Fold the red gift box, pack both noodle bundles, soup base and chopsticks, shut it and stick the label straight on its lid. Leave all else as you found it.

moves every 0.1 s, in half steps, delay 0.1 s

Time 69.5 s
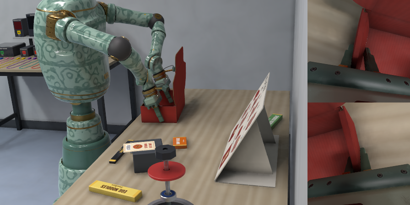C519 R498678695532594493478500402009e462581645 L512673753536593490478499402025e499579817

L504498506504498500490
L501498503504500500490
L502496501
L499496497
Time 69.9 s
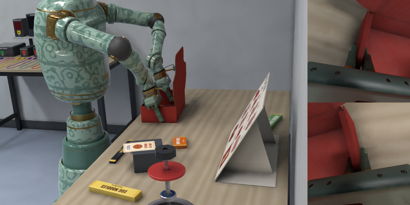C519 R498678695532594493478500402009e462581644 L512673755536593491478499402011e499579818

hold
hold
hold
L499514497
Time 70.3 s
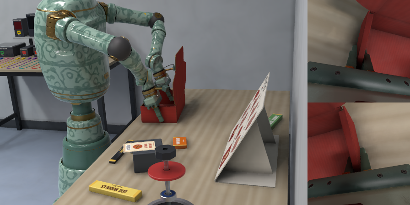C519 R498678695532594493478500402009e462581644 L512672755537593492478500402010e499578817

L499528497
L497534496
L497536496
L499530497
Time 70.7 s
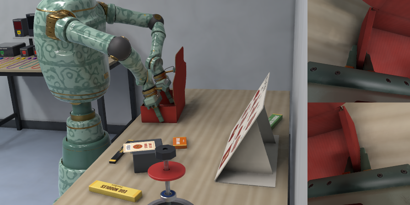C519 R498678695532594493478500402009e462581644 L512675755536593491478500402011e498580817

hold
hold
hold
L502528496500498496510
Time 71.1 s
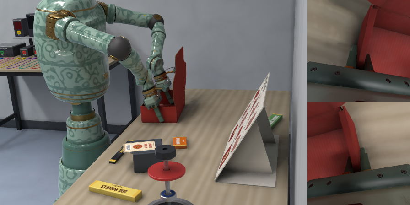C519 R498678695532594493478500402009e462581644 L512676755534594492478500402010e498580816

L502530496
L504530495
hold
hold
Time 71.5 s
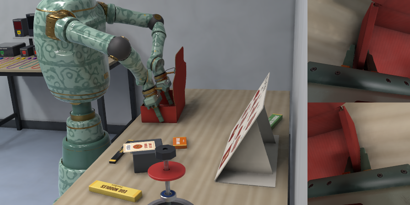C519 R498678695532594492478500402009e462581644 L511677755531595491477499403020e499580816

hold
hold
L507514499502498487493
L507502499502498487486
L508500497
